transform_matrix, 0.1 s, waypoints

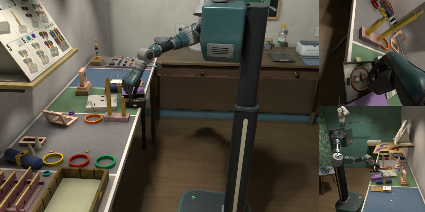R 469 -107 49, 16 -6 -99, 34 94 0, 0, tips 16 38 121, 17 56 122, 6 44 72, -10 40 64, -21 39 58. Base. Camera -13 1354 707, 20 -88 -42, -97 -22 0
matrix: -0.927 0.341 0.157 0.469 0.336 0.940 -0.059 -0.107 -0.168 -0.002 -0.986 0.049; gripper: 0.000; thumb: 0.016 0.038 0.121; index: 0.017 0.056 0.122; middle: 0.006 0.044 0.072; ring: -0.010 0.040 0.064; little: -0.021 0.039 0.058
base: 0.000 0.000 0.000

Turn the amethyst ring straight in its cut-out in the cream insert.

matrix: -0.938 0.307 0.161 0.470 0.301 0.952 -0.057 -0.107 -0.171 -0.004 -0.985 0.049; thumb: 0.016 0.039 0.122; index: 0.017 0.054 0.122; ring: -0.010 0.041 0.063
base: 0.001 -0.001 0.001
